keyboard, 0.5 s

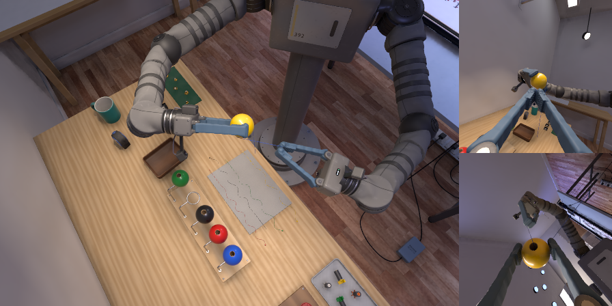R 10 627 371, 99 0 -12, 8 75 66, 55. L 106 649 319, -89 -23 39, 41 -1 91, 0. Camera 1086, -3 90 43, 100 4 0

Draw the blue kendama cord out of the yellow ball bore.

R> f24 s1 k19 j9 x15 L> d8 r20 s4 k1 q2 l2
